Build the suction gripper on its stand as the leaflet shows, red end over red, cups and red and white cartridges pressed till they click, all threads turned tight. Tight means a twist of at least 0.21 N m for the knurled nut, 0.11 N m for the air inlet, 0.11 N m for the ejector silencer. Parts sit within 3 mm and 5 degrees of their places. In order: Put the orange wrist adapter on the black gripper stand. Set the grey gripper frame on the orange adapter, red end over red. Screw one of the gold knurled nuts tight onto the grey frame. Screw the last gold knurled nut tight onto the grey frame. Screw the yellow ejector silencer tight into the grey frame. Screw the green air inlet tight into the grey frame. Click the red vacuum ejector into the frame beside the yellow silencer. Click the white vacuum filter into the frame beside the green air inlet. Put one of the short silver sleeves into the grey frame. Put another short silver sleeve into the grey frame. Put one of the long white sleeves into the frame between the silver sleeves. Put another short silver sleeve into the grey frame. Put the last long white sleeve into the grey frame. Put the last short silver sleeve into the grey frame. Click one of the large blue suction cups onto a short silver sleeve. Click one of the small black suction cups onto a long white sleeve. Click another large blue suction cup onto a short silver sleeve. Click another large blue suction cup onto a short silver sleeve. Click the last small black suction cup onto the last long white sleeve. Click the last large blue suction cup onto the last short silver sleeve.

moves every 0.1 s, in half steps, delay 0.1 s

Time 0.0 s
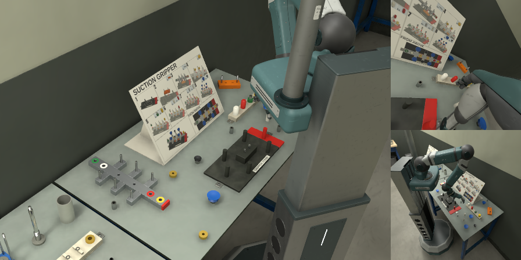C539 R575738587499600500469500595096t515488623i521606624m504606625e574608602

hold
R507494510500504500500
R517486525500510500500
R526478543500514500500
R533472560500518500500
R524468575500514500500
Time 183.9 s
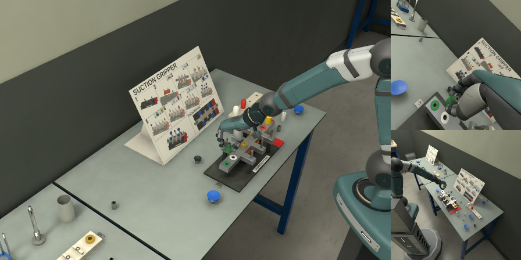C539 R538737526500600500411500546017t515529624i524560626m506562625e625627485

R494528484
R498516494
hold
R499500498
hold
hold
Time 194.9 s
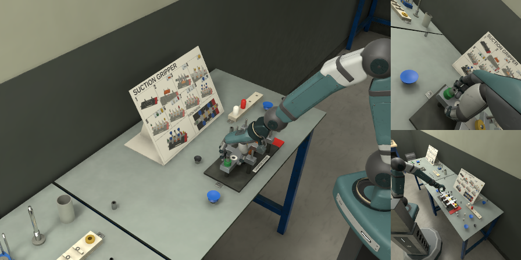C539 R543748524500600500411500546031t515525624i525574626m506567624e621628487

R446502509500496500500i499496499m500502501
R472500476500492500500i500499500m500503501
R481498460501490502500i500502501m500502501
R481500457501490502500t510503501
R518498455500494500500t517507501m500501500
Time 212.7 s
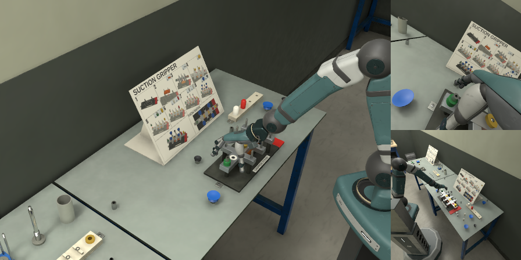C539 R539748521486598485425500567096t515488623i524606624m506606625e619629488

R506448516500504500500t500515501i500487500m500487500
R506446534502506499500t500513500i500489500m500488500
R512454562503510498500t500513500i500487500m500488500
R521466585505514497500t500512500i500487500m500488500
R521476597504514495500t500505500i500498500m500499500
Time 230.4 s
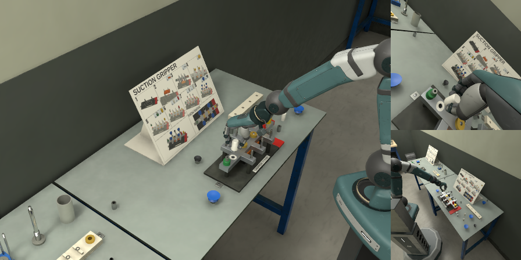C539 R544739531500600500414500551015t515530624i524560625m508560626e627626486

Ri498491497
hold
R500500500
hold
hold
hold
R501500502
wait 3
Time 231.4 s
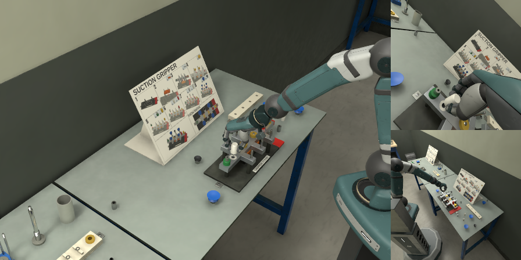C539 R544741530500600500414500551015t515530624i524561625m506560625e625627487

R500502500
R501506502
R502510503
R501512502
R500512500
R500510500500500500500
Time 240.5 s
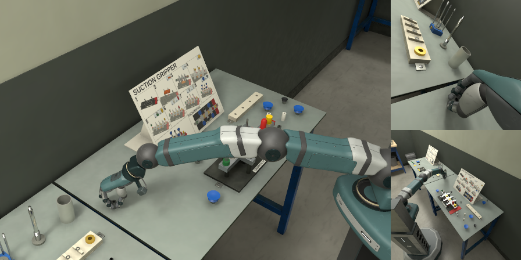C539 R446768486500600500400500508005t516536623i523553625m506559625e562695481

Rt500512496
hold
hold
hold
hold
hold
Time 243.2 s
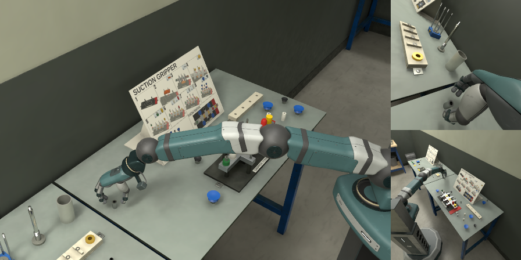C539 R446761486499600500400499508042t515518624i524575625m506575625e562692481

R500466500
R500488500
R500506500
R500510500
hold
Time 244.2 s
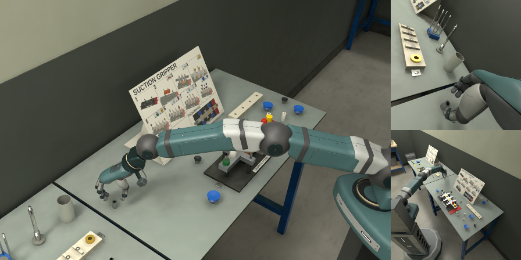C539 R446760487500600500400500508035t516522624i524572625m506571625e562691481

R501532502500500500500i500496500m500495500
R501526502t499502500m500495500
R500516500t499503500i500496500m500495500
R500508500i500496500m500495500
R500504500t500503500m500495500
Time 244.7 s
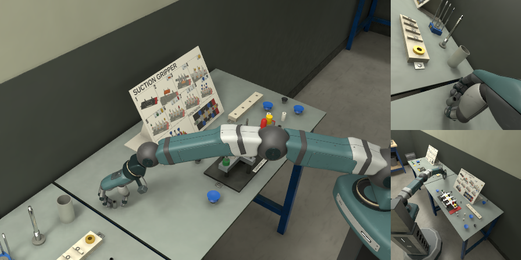C539 R447767487500600500400500508026t515525624i524566625m506564625e562695482

Rt500503500i500496500m500495500
Rt500503500i500496500m500495500
Rt500503500i500496500m500495500
Rt500503500i500496500m500495500
Rt500504500i500496500m500495500
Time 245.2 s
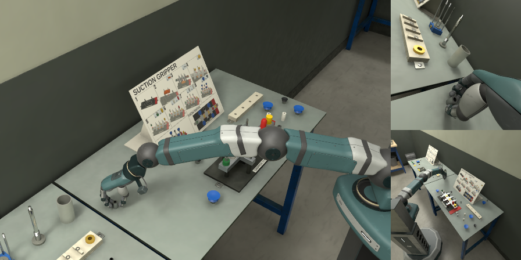C539 R447768487500600500400500508015t515529624i524561625m506556625e562695482

Ri500496500m500495500
Rt500498500i500496500
Ri500495500
Rt500504499i499499499m500499499
Rt501509499i499499499m500498498
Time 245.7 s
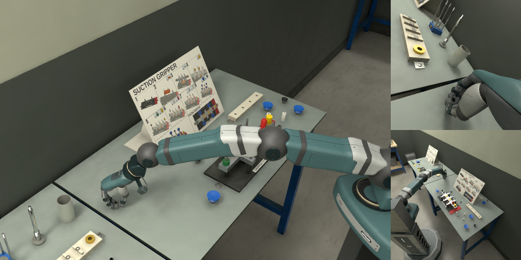C539 R447768487500600500400500508010t515528624i524555626m506551625e562695482

hold
Ri499497499m500497499
Rt501506498i499494498
Rt501507498i499492498m499497499
Rt501508498
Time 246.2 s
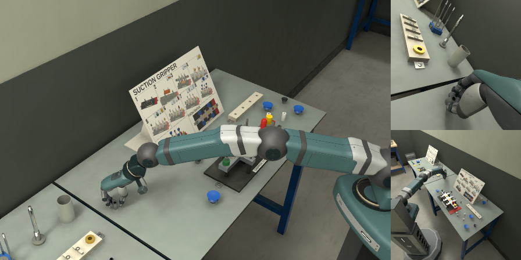C539 R447768487500600500400500508005t515533624i524557625m507549624e562695482

Rt501509498m500497499
Rt501510497i498492497
Rt501511497i498491497m500497499
hold
hold
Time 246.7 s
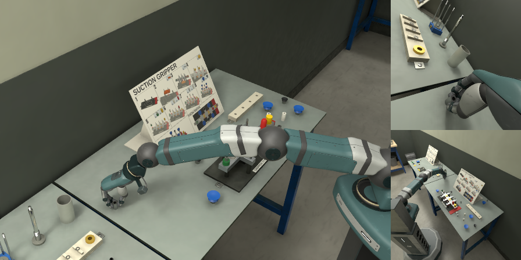C539 R447768487500600500400500508003t514533624i524556626m506547624e562695482

Rt501506499i499495499m500499500
Rt501500500i499500500m500501500
Rt500498500i500502500m500503500
Rt500496500i500504500m500505500
Rt500490500i501512500m501518501
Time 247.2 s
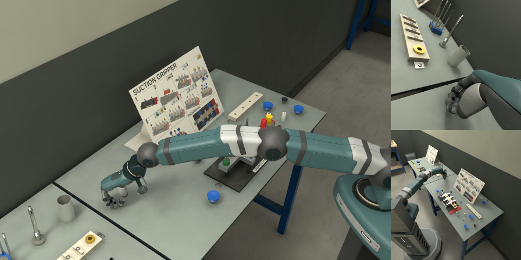C539 R447768487500600500400500508007t514532624i524558626m506549624e562695482

Rt501482500i499519499m500523501
Rt501488500i499515499m500521501
Rt500495500m500513501
Ri500502500
Rt500501500m500502500
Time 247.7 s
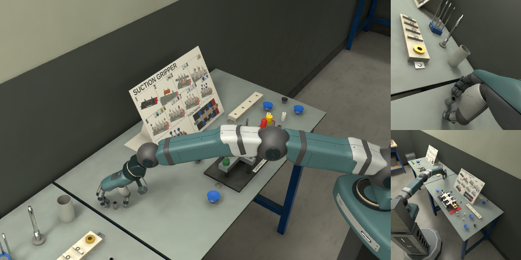C539 R447768487500600500400500508042t515517624i524576625m506574625e562695482

hold
Ri500499500
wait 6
R500486500
R500472500
R500458500
R500450500
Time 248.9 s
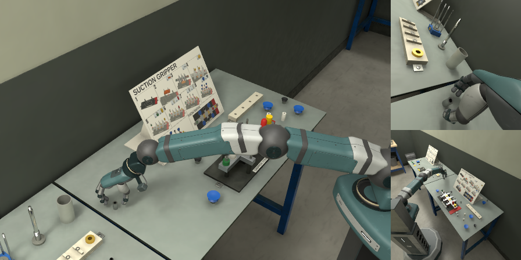C539 R447764487500600500400500508042t515518624i524575625m506575625e562693482

R500454500
R502466499
R500490500
R500506500
R500510500
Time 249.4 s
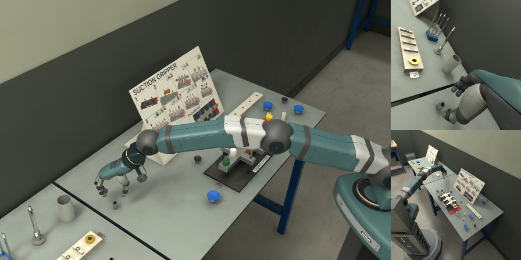C539 R447756487500600500400500508042t515518624i524575625m506575625e563689481

hold
hold
hold
R502512499t500505500i500495500m500495500
R504526495
R504536495t500505500i500495500m500495500
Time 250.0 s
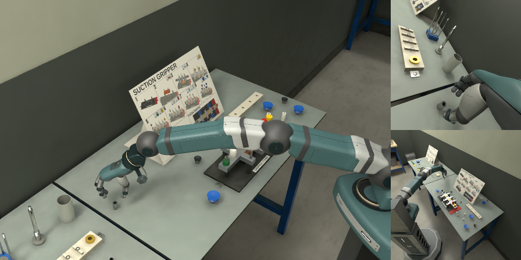C539 R447757487500600500400500508041t515519624i524574625m506574625e563689481

R502536496t500504500i500495500m500495500
R501532497t500504500i500495500m500495500
R502526499t500504500i500495500m500495500
R500518500t500504500i500495500m500495500
R500512500t500504500i500495500m500495500
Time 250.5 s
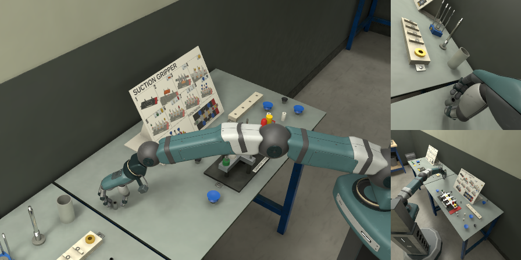C539 R447766486500600500400500508025t515526624i524566625m506566625e562692481

Rt500505500i500495500m500495500
Rt500505500i500495500m500495500
Rt500505500i500495500m500495500
Rt500505500i500495500m500495500
Rt500503500i500494500m500495500
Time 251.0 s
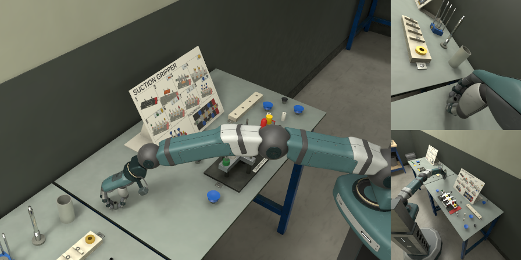C539 R447768486500600500400500508012t515532625i524559626m506559625e562693481

Rt500504499i500498499m500499499
Rt501510497i499496498m500497498
Rt501516494i498495497m499495496
R501498502t502516494i498493497m499493496
R508482504t501516495i498491497m499492497
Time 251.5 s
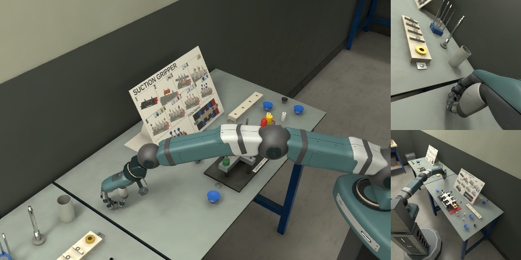C539 R447768486500600500400500508008t515534624i524557625m506557625e562693481

R517466511500502500500t501514496
R537462523500504500500t500513496
R557466539500506500500
R574466549500510500500
R583468553500510500500
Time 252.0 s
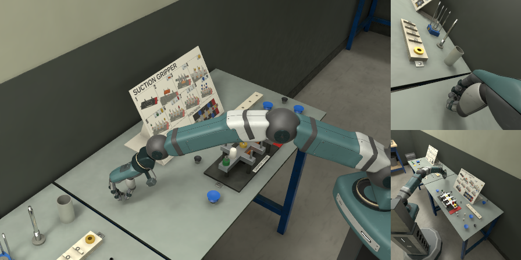C539 R455761491499600500401499511006t516536624i524557625m505556625e567677483

R587470558500510500500
R587470558500512500500
R588470559500512500500
R586470560500512500500t499514495
R585470559500514500500
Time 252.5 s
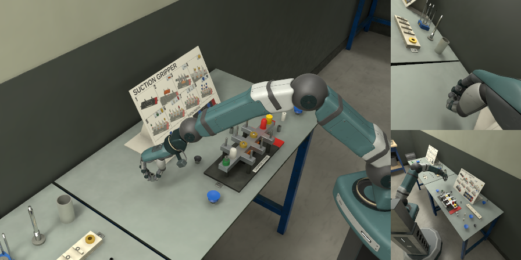C539 R478752506497600500402497521006t517536624i524557625m505556625e582653488

R585470559500514500500
R586470560499514498500
R587470562499516498500
R587470562500516500500
R586470560500516500500
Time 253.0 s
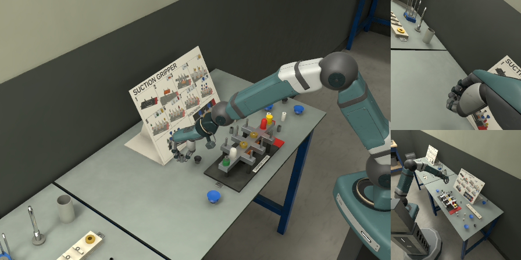C539 R502744521496600500406496535006t516536624i524557625m505556625e599639491

R586470560500518500500
R585470563500518500500t498513496
R584472562500518500500
R579476558500518500500
R569482550500516500500
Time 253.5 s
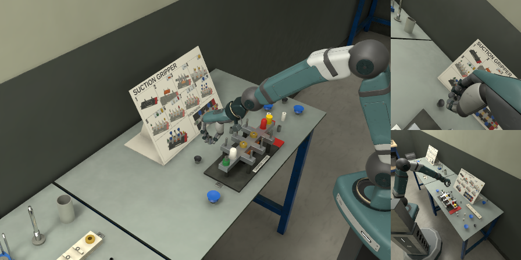C539 R525736536495600501413495550006t516535624i524556625m505556625e616631491

R555490543502512499500
R534502530501508497500
R519514518499506498500
R508512509
hold
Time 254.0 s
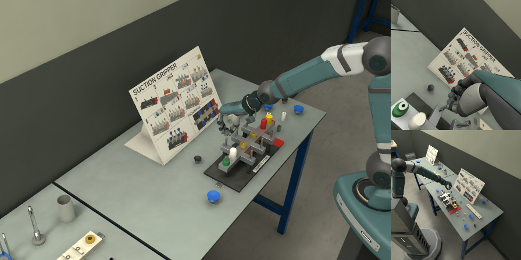C539 R538735545495600502419495558006t515535624i524556625m505556625e622628491

hold
hold
hold
R500504500
R502508499
R502512499
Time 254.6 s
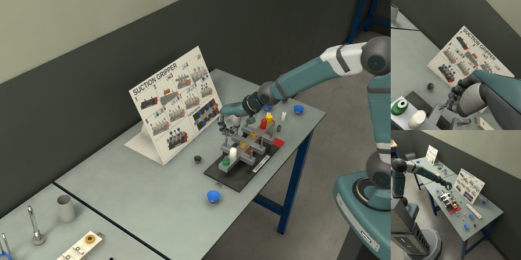C539 R538736545495600502419495559006t515535624i524556625m505556625e622629491

R500512500
R500510500
R500510500
R500512500
R500512500
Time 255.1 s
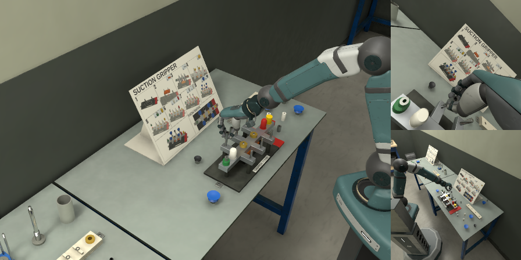C539 R538739545495600502419495559006t515535624i524556625m505556625e620629492

R500512500
R500510500
R500510500
R500510500
R500512500
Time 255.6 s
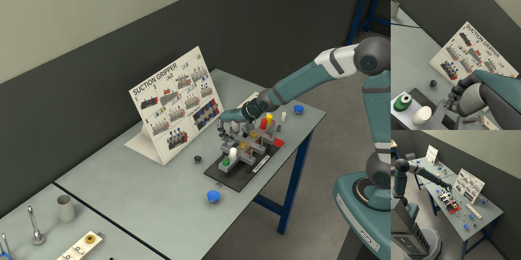C539 R538742545495600502419495559006t515535624i524556625m505556625e618630494

R500512500
R500512500
R500510500
R500510500
R500510500
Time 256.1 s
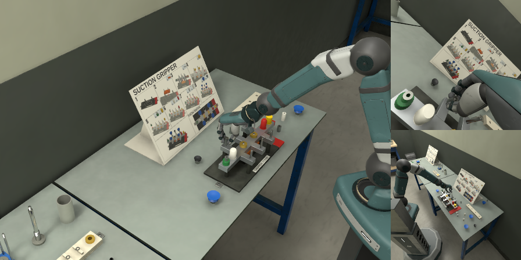C539 R538746545495600502419495559006t515535624i524556625m505556625e617631495

R500512500
R500510500
R500506500
hold
hold
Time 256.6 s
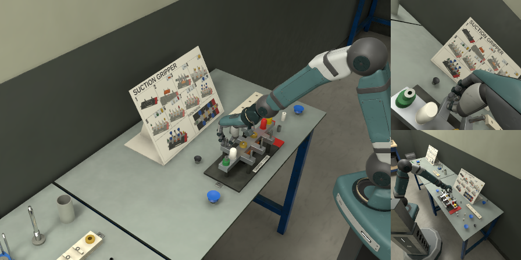C539 R538748545495600502419495559006t515535624i524556625m505556625e615632496

Rt499510497i499494498m500495498
Rt500503499i500498499m500499499
Rt500499500i500501500m500501500
Rt500497500i500504500m500503500
Rt500495500i500506500m500506500
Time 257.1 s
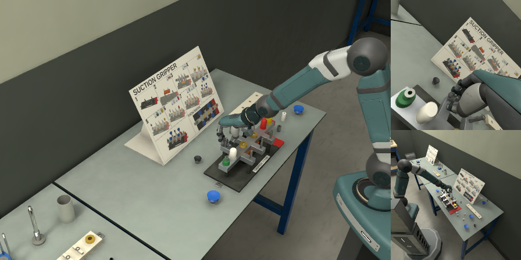C539 R538748545495600502419495559009t515534624i524557625m505557625e615632496

Rt500489500i501513500m500513500
Rt500492500i499510500
Rt500495500m501507500
Ri499501500m501501500
hold
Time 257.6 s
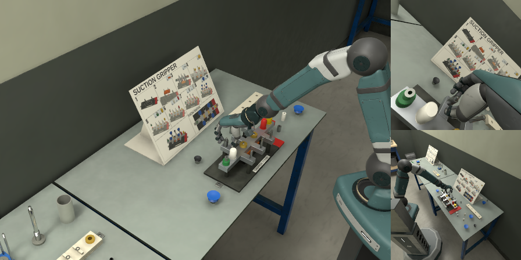C539 R538748545495600502419495559030t515524624i524569625m506570625e615632496

hold
R500498500
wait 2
R500496500i500501500m500501500
R500480500t500494500i500507500m500507500
R501460502
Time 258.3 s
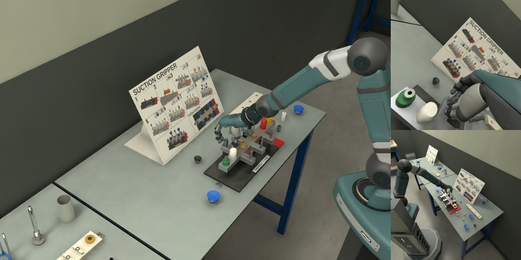C539 R538747545495600502419495559030t515524624i524569625m506569625e615632496

R504444514500502500500i500505500m500505500
R508438533500506500500
R513448563499512498500
R519464586498516497500
R521490599498518497500
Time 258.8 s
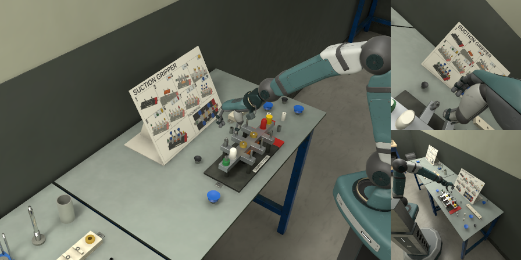C539 R540734553496600502422495563042t515519624i524575625m506575625e622629493

R523512603498518497500
R523532600499516496500
R523548593501514497500
R522562579501512497500
R517570565500510500500
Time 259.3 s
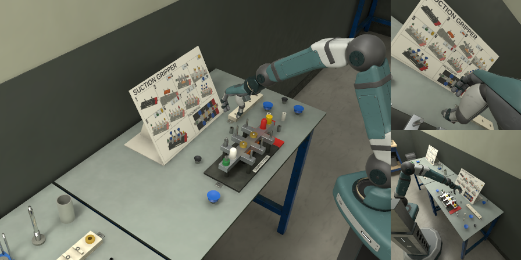C539 R545738578499600500433499574042t515518624i524575625m506575625e617635506

R513570544500506500500
R508560526502504499500
R506544513
R503530505
R501516502
